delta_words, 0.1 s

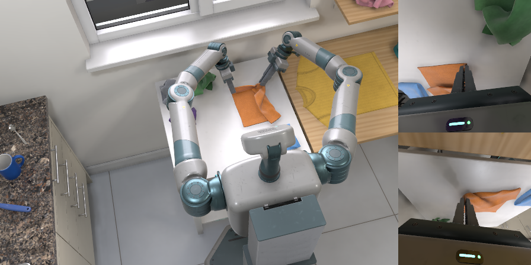R 166 1710 1317, -49 83 -26, 22 -17 -96, 5. L 21 1715 1285, 24 96 -12, -21 17 96, 3. Base. Camera 2536, -7 85 52, 100 8 0

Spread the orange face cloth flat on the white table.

R left 3 down 14 away 13 tipaway 1 open 1 L left 3 down 14 away 13 tipaway 1 open 1 B500500500
